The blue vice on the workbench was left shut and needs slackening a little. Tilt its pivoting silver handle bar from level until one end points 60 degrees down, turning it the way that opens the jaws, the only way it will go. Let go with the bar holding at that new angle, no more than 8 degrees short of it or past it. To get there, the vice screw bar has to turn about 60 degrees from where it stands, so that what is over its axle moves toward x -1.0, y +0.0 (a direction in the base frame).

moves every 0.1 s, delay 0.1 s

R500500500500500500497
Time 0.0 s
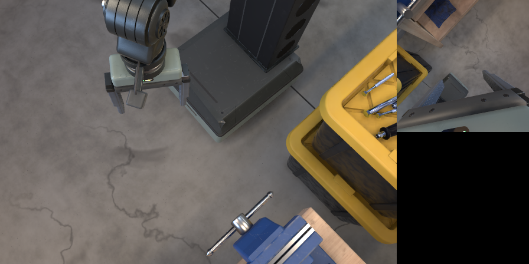C574 R477663312495600492402493483110e489596341

R502500497499497499500
R505499492498491498488
R509499483495482497500
R514497475491473496490
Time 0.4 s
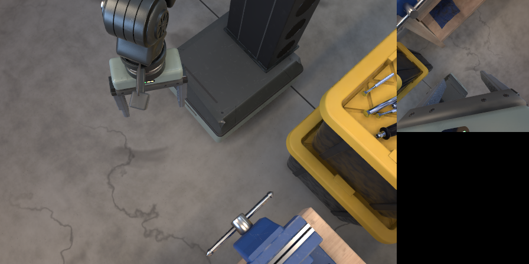C574 R479663310497599490403495475098e489596340

R518495469488467496500
R520492464485463497489
R521490462482461498500
R520487462480461500490
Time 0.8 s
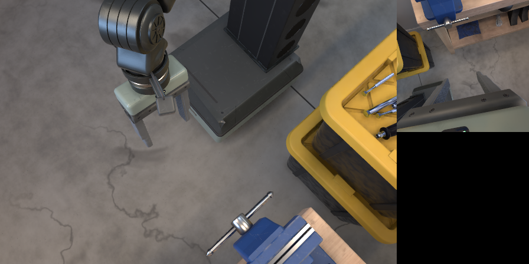C574 R486660296510596475426490434077e488596337

R519483462478462502500
R518480462477464504490
R516478464476466506500
R514476464474467508490
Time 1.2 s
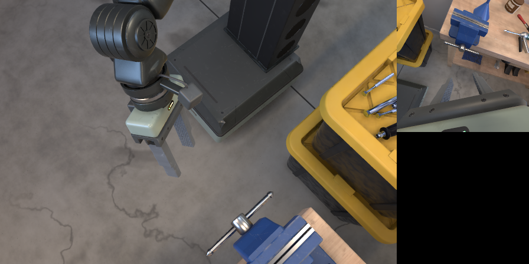C574 R494654281525586456470464412057e486596334

R512473464472469510500
R510471465471471512492
R508471468472475512500
R505472472474478512497
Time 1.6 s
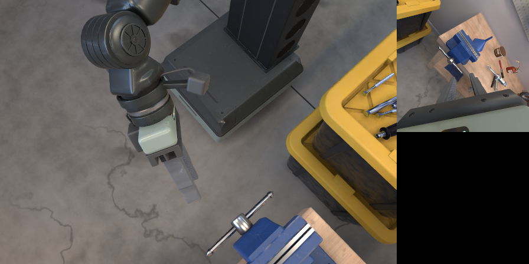C574 R499643266536571439515431429039e484596331

R503478479479484511500
R501484486485490508500
R501490492491495504500
R500495497496498501500
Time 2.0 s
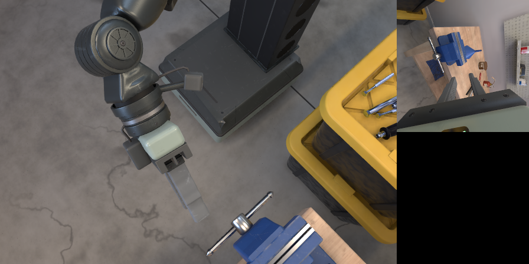C574 R500635258541559430538419455036e482596328

hold
hold
hold
R500502500
R500507500e500507500
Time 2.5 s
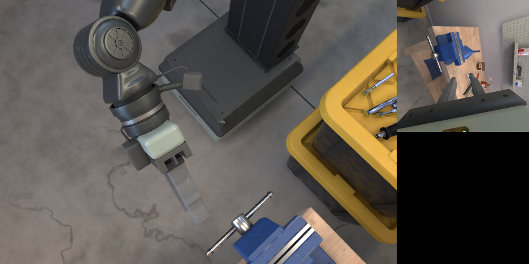C574 R500635258541558429539419456036e481596328

R500514500e501514500
R500520500e501519500
R500525500e501522499
R500530500e502523497
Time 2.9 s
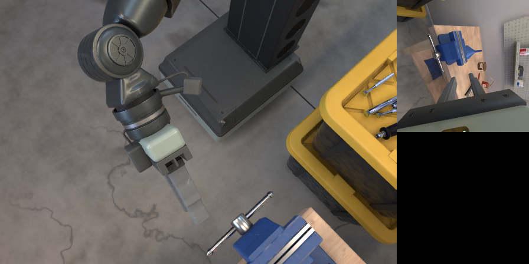C574 R500640258541558429539419456036e481601328

R500529500e502523497
R500526500e501523499
R500526500e501523500
R500526500e501523499
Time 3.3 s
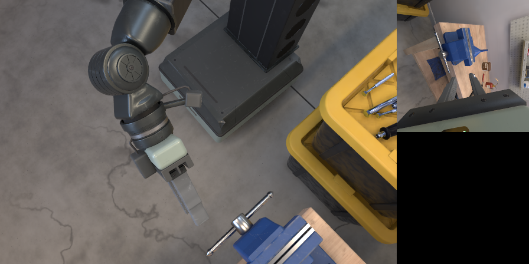C574 R500651258541559430539420455036e482611328

R500527500e501523499
R500525500e500523500
R500525500e500523500
R500526500e500523500
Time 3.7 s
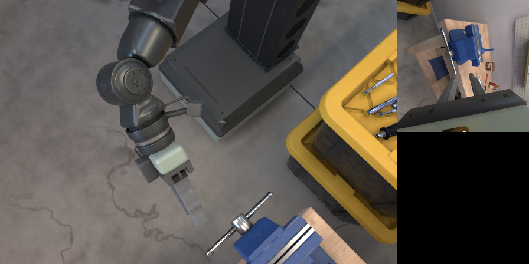C574 R500661258541559430540420455036e482621328

R500524500e500523500
R500520500e499523502
R499514500e499517502
hold
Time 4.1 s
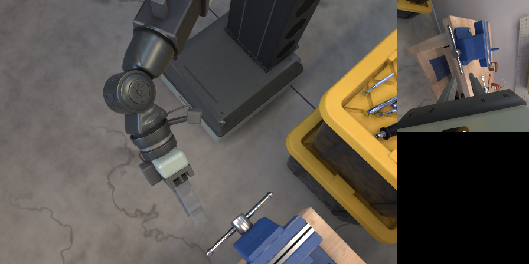C574 R500670258541558430539419456036e481631328

hold
R501499501
hold
hold
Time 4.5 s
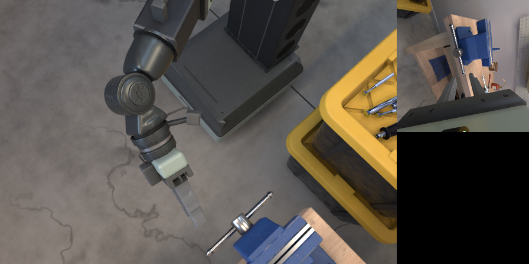C574 R500672258541557429539419456036e481633328

R503505492502500502500
R507510483504499503500
R510515476506499504500
R511517474508499505500
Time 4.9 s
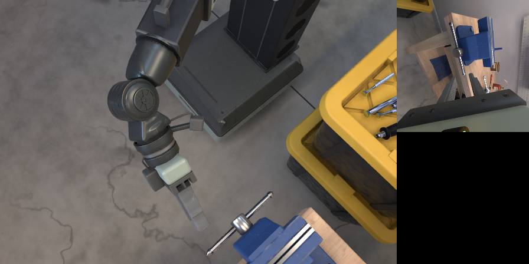C574 R501674254540560431541421454036e483633324

R510518476509499506500
R510517479509499506500
R508516484508499506500
R507515489507499506500
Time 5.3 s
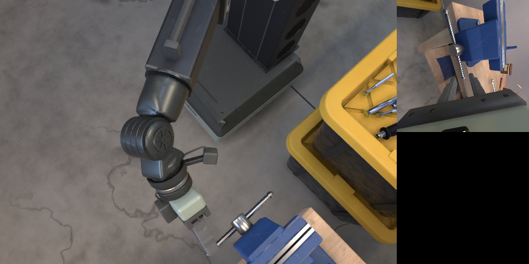C574 R506681244536571440547430446036e488633309

R504511493505499504500
R503506496504500502500
R501503498502500501500
hold
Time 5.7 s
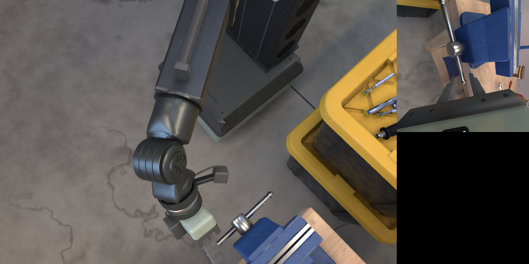C574 R508686241532578446552438441036e492633301

hold
R500500501500500500464
hold
hold
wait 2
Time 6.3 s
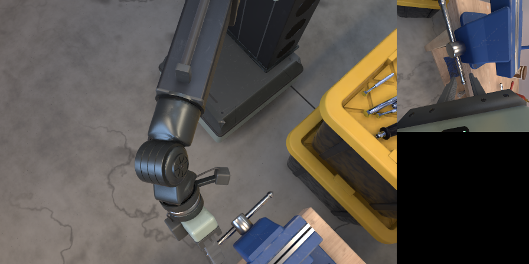C574 R508686241532578447552439441027e492633301

hold
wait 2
R499497500497498501500
R499494500493497502500
R500488501489495503500
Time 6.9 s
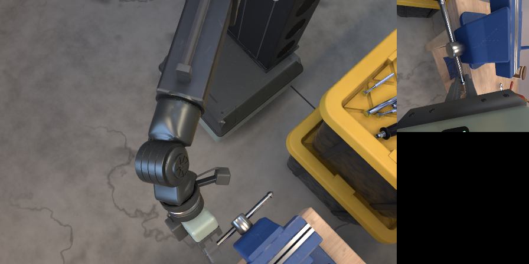C574 R508685241532578446553438442014e492633301

R501484501486493504500
R502482502486491506500
R503482503486492507500
R504483503486492508500
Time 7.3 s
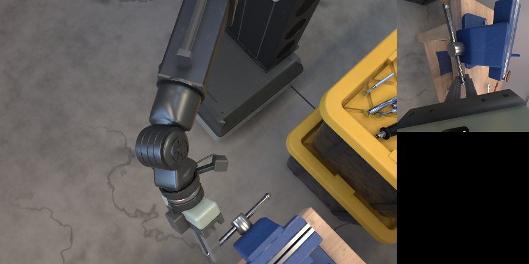C574 R509680241533570436562433459014e492633308

R505484504486492509500
R506486504486493510500
R506486505487493511500
R507487506488493511500
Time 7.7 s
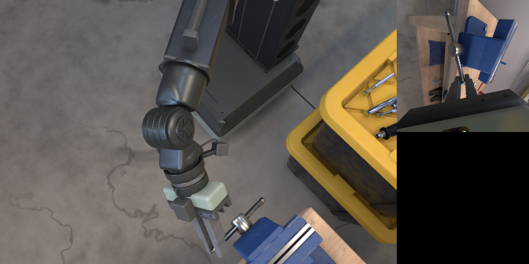C574 R511674243531560427575437480014e495633316

R508487506489493512500
R508489506489494513500
R508490506490495512500
R507492505492496510500
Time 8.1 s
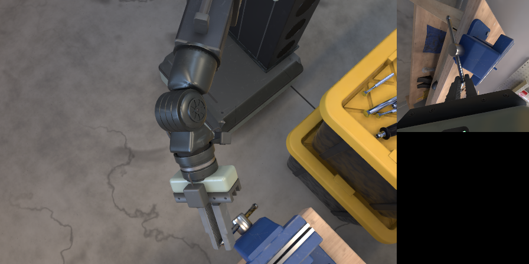C574 R513669245528553420586450497014e500633323

R506494503495497507500
R503497501
hold
R501499499499500499500
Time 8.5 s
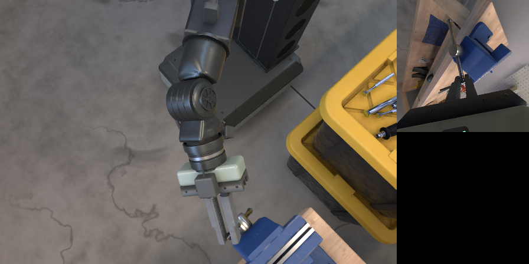C574 R515667247526550417592460505014e503633327

hold
hold
R501499499500500500513
hold
hold
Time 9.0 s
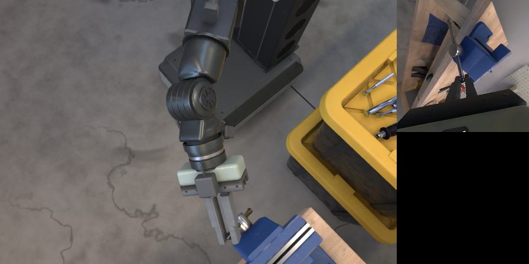C574 R515667247526549417592460505014e503633327

hold
hold
hold
R500499501
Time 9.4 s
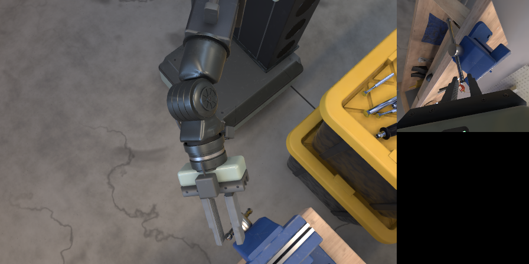C574 R516666247526549417591460505027e503633327

R498497505499500499500
R496494510498500499514
R494491518496499499500
R492489524495498499500
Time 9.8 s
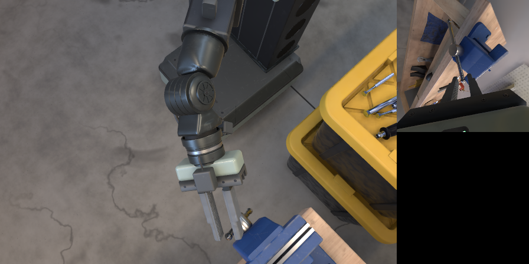C574 R515665250527547416591459506027e502633330

R488489528496496498500
R486492528497494498500
R487495523499494498500
R490497517500495498500
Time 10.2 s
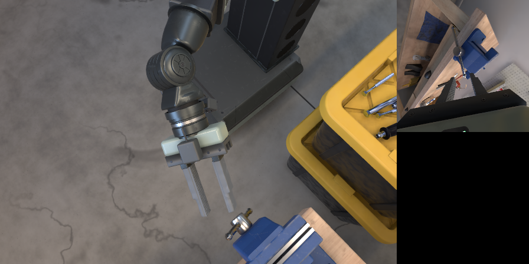C574 R510661261533541415589457514041e496633341

R494499508
hold
R500500500
hold
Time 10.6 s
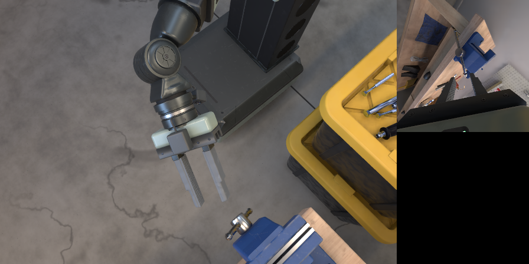C574 R507661264537541416588456517041e491633344

hold
hold
hold
hold
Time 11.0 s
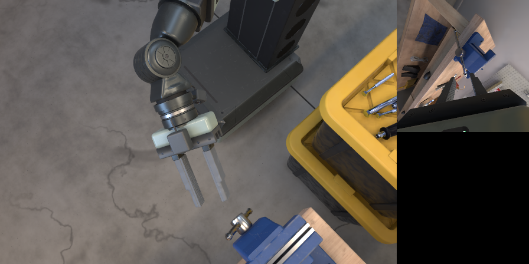C574 R507661264537541416588456517041e491633344

hold
hold
hold
hold
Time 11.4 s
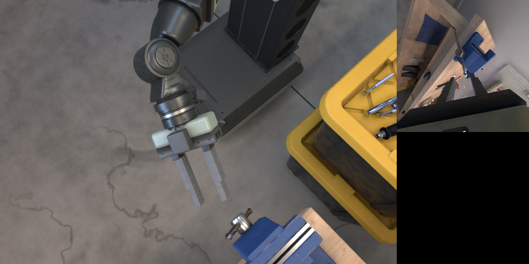C574 R507661264537541416588456517041e491633344

done
